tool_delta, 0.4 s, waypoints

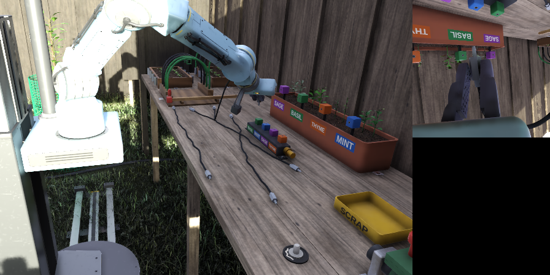R 170 270 1033, 40 65 64, -88 8 47, 13. Base. Camera 448, 1 37 93, 100 -3 0

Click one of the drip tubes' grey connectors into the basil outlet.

R453532595500500500487 B500500500
